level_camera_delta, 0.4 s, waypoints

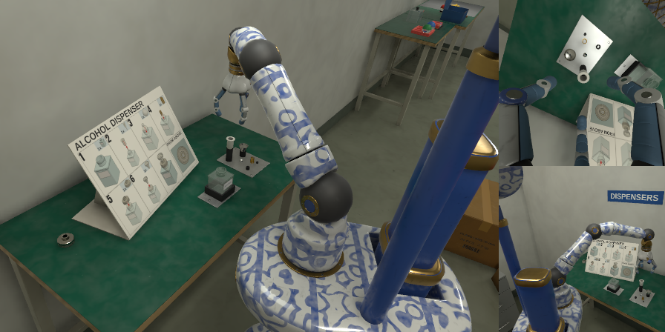R 9 597 1154, 0 100 0, -50 0 -87, 86, tips 0 -51 147, 44 26 147, -44 25 147. Base. Camera 792, 6 57 82, 99 -10 0

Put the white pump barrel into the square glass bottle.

R498535499500500500471t500517500i486492500m514492500 B500500500
